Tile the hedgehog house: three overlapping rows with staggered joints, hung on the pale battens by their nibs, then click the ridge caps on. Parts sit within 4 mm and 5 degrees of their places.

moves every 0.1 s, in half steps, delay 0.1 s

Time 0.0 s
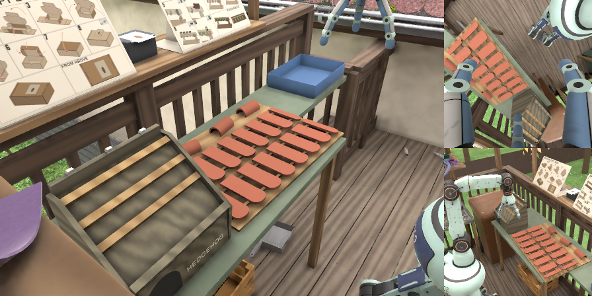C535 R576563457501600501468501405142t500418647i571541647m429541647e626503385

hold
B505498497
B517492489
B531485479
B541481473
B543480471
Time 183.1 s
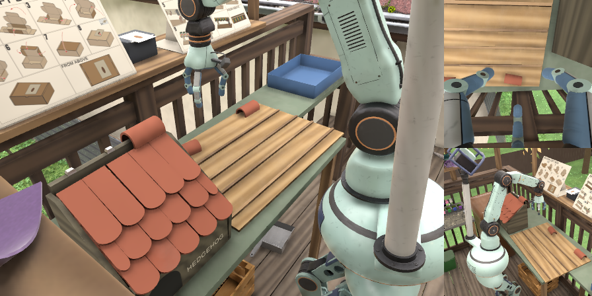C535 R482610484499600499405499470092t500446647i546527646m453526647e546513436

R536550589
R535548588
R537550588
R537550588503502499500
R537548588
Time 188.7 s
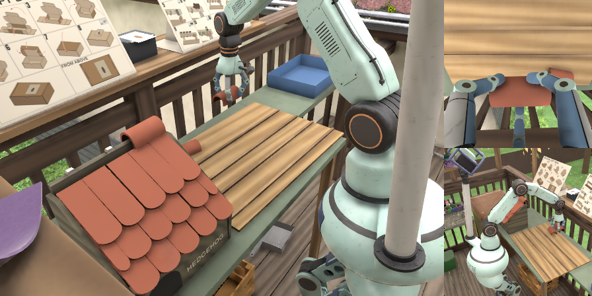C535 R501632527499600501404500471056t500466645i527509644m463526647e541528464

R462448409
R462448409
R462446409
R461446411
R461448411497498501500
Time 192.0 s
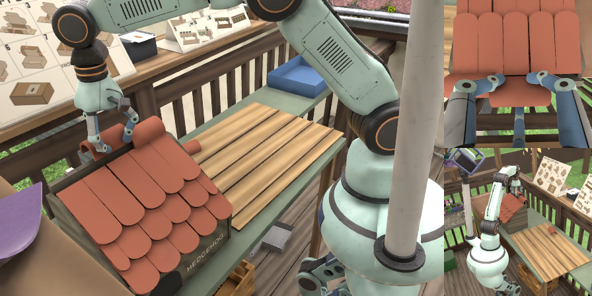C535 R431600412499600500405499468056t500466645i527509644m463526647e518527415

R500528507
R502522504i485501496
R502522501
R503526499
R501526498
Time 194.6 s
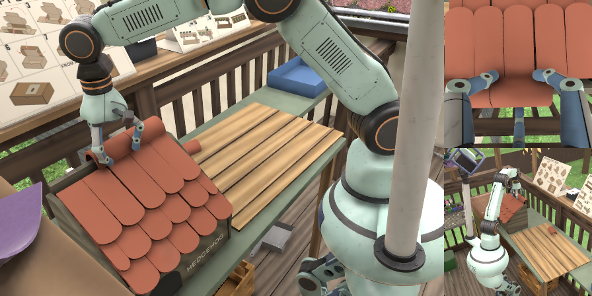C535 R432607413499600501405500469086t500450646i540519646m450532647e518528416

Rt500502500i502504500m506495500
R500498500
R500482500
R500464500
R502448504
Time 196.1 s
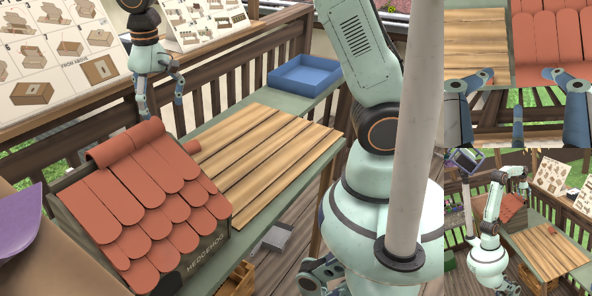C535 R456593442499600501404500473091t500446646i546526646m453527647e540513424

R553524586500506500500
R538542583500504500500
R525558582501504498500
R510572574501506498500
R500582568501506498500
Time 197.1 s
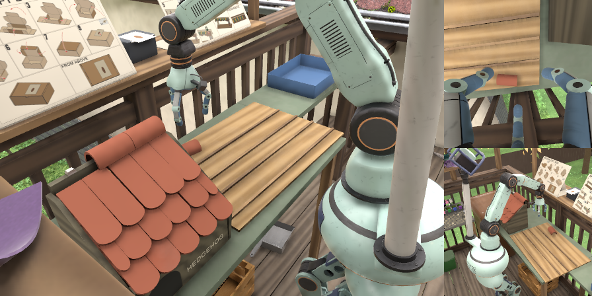C535 R467624482500600500402500482091t500446646i546526646m453527647e533521441

R488588557502506501500
R488588557
R486588556500504500500
R486588556500504500500
R488584554502504501500
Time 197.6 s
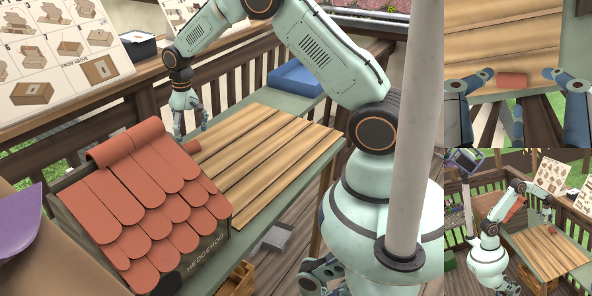C535 R463649497500600500401500486091t500446646i546527646m453527647e521537454

R491564542502504501500
R495544528
R498520513
R499506504
hold
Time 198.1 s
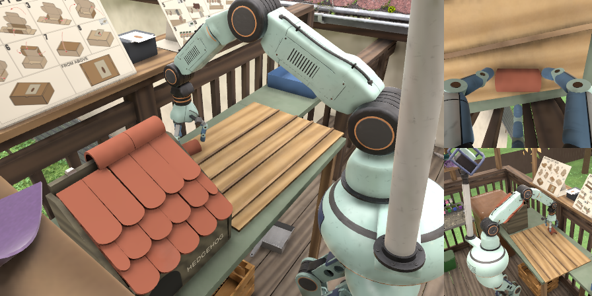C535 R461664507500600500401500489091t500446646i546527646m453527647e516550462

hold
hold
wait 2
R497516501
R496534502500502500500
R498542503
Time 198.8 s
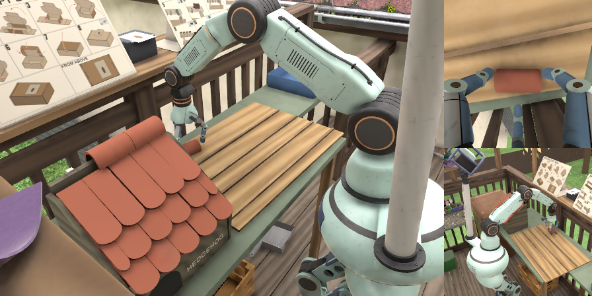C535 R461666507500600500401500489091t500446646i546527646m453527647e515551463

R498538503t500506500i494497500m505497500
R499532502t500512500i489494500m510494500
R500526500t500512500i489494500m510494500
R500514500t500512500i490494500m510494500
Rt500512500i490494500
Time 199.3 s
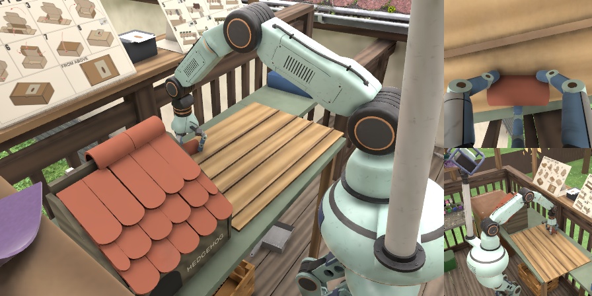C535 R461675508500600500401500490071t500457647i537521646m461522647e513557465

Rt500512500i490494500m500500499
Rt500505498i493497498m509494498
Rt500511496i486493495m518488495
Rt500515494i481490492m526484492
R500498500i482492493m525484493
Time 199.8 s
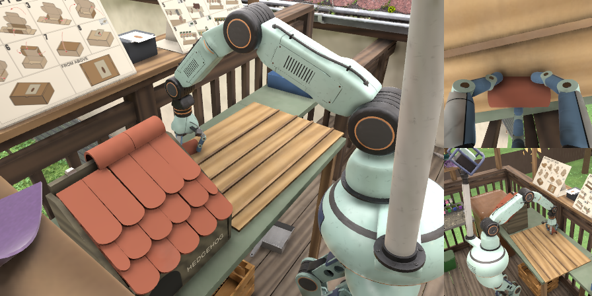C535 R461675508500600500401500490062t500462646i530515645m461524646e513557465

R500480500t500517495i481493493m527483492
R500458500
R503434492i484497495
R505418482500498500500i485499495m526481492
R507408464500496500500
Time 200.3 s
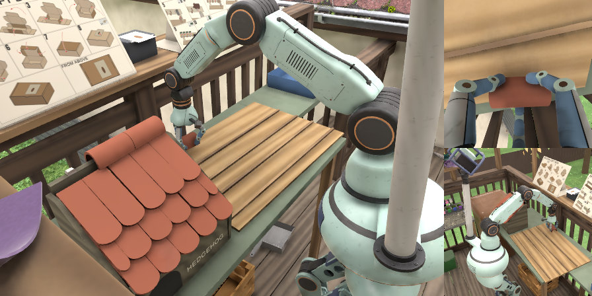C535 R461665507500600500401500490055t500467645i527508644m462526646e515552463

R510410449500494500500
R513410441500494500500i484500495m525480492
R514410440500494500500
R514410440498492499500
R514412440498492499500
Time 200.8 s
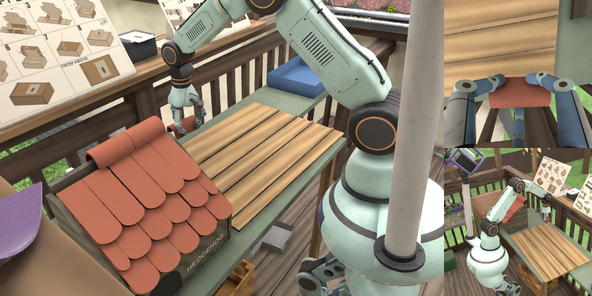C535 R464640492499600501401499484055t500467645i526509644m462525646e524532451

R512412438498494499500i485498495m527482492
R512410438498494499500
R515410438498492499500
R514410440500492500500
R509412436500494500500
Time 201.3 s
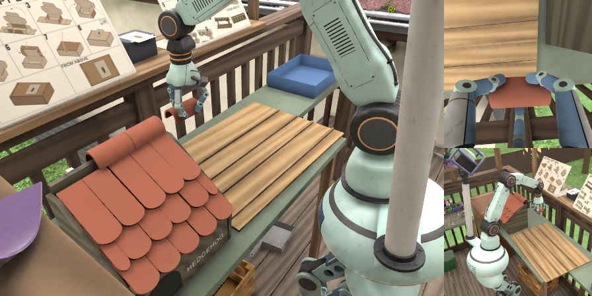C535 R468613474499600501403499477055t500467645i527508644m462526646e539516435

R502416432498494499500
R490426426498494499500
R477434419498494499500
R462450414498494499500
R451464412i484499495m525480492
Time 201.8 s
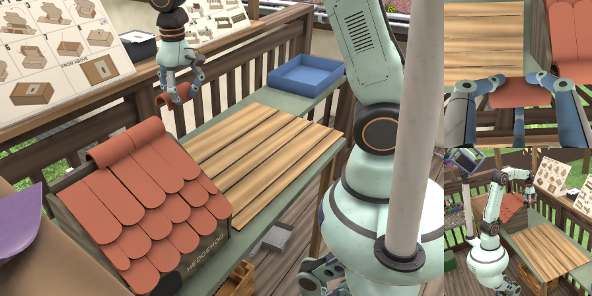C535 R465595456500600501404500472055t500467645i527508644m462526646e545511428

R440480414500498500500
R433490417
R430496417499498502500
R433496417
R432496415497498501500
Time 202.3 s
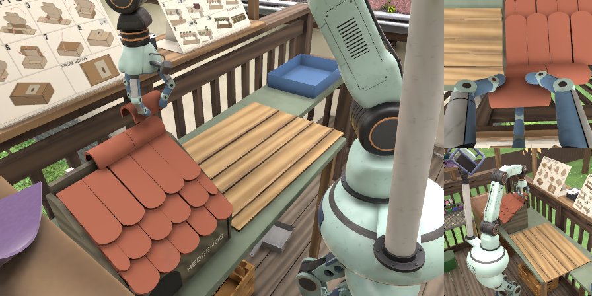C535 R448591433500600501405500470055t500467645i526508644m462525646e536515423

R432496418
R430496417500498500500
R432496418499496502500
R432498418
R436500423499498502500
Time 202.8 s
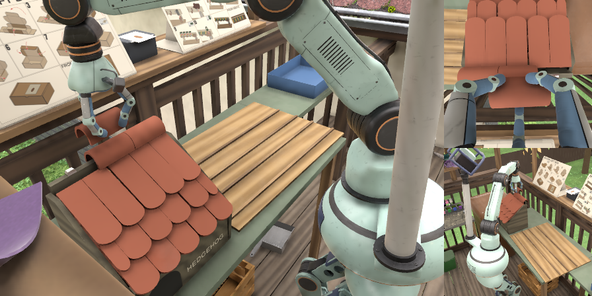C535 R429590410500600500405500468055t500467645i526508644m462525646e518527415

R453508442
R471516464
R487512487
hold
hold
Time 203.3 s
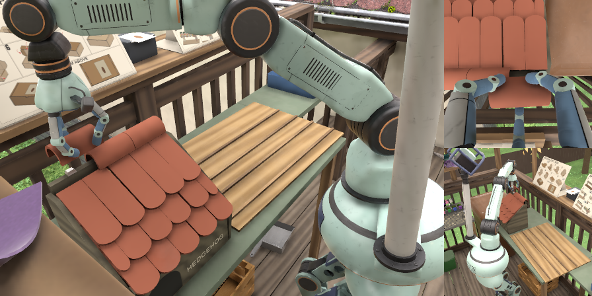C535 R420593399500600500405500468055t500467645i526508644m462525646e506540408

hold
hold
B501505500
Ri483500494 B503513500
B505518500
B506518500
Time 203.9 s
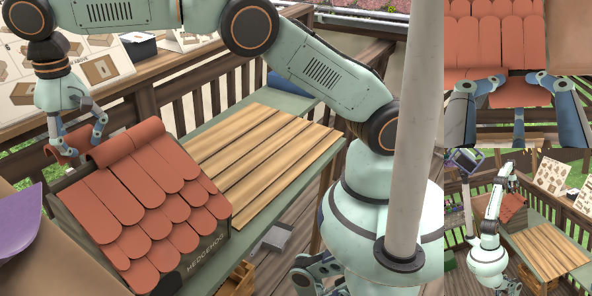C535 R419592398499600500405499468055t500467645i526508644m462525646e505540406

B504512500
R502498504
hold
Ri485498495m527482492
hold
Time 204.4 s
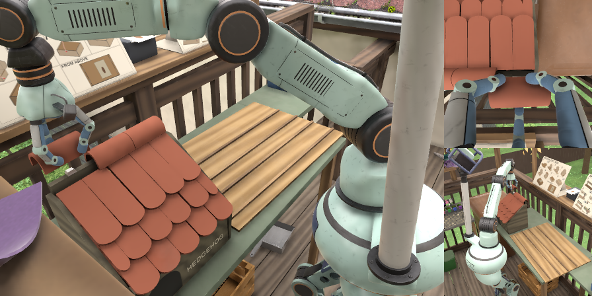C535 R415593393499600500405499468055t500467645i526508644m462525646e501540402

hold
hold
hold
hold
hold
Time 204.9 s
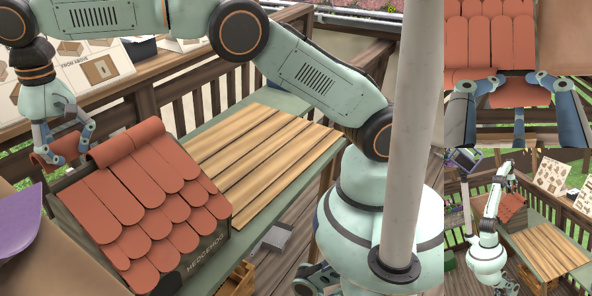C535 R415593393499600500405499468055t500467645i527508644m462526646e502540402

Ri484499494m525480492
hold
hold
R499514502
R499530502499502502500
R501540503
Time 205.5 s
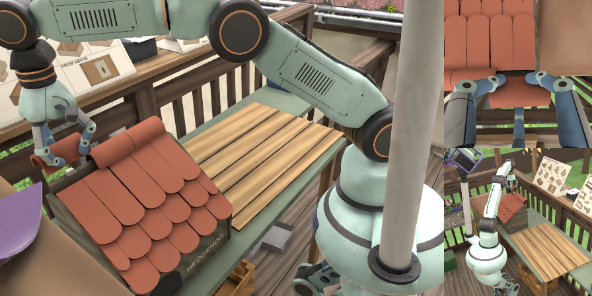C535 R415595393499600500405499468055t500467645i526508644m462525646e502540402

R501540506499502502500
R499536504499502502500
R499530504
R501524503500502500500
R503518502
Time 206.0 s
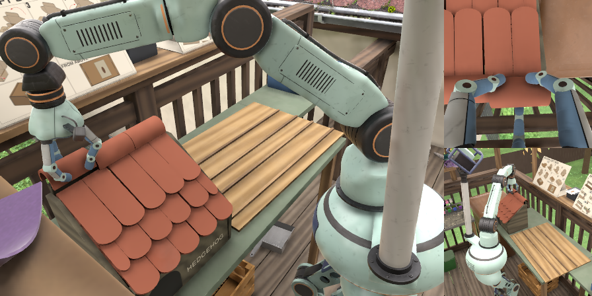C535 R415605394498600499405498470055t500467645i526508644m462525646e503538403

R502520501
R500522500
R500528500
R500534500i485501496
R498532499i486500496m527481492
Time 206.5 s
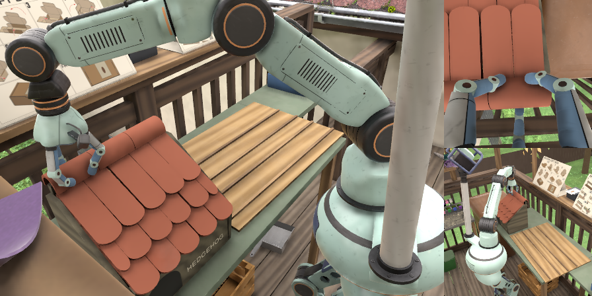C535 R416608394497600499405497470054t500468644i525507643m462526646e503538404

hold
hold
R497520501
R497508501
R497498501
R499492502
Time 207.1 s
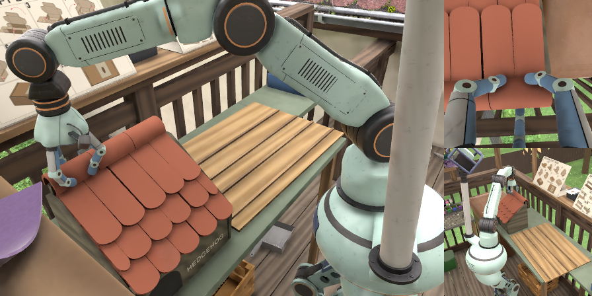C535 R416608394497600500405497470053t500469644i525506643m462527646e503537403

R500490500
R500492500
hold
hold
R500498500t500506498i494500498m514490497
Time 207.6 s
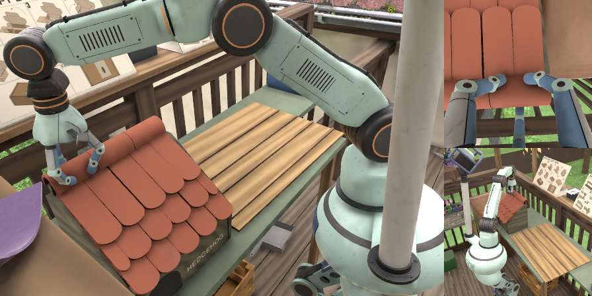C535 R416607394498600499405498470053t500468645i524505643m462526647e503538404

R500502500t500500499i501500500m501500500
Rt500498500i502501500m498501500
Rt500496500i504503500m497502500
Rt500488501i515511502m491504500
Rt500479501i519516503m485506499
Rt500482501i516516503m490502500
Rt500491501m498498500
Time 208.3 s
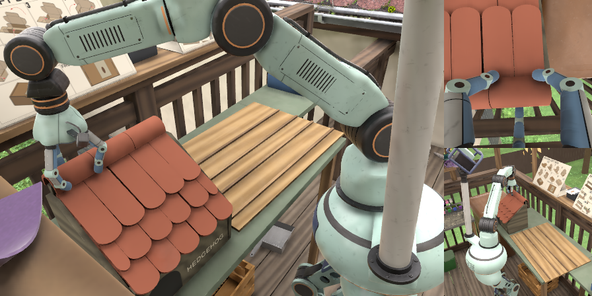C535 R416607394498600499405498470085t500451646i540517646m450532647e503538404

Rt500499500i504506500m505495500
Rt500501500i502503500m506496500
R500498500t500494500i507506500m498501500
R500484500t500490500i509506500m493504500
R502466501
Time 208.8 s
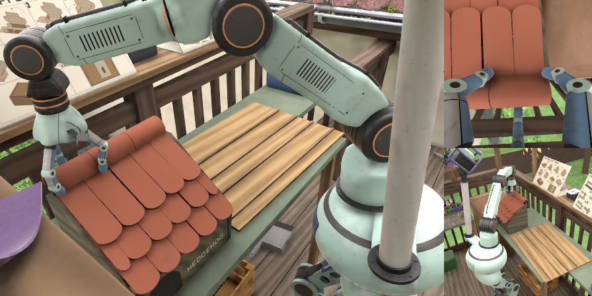C535 R416607394498600499405498470097t500443646i548528647m451529647e503538404

R504450501t500496500m496502500
R509442501
R528444502
R550452505
R574462509
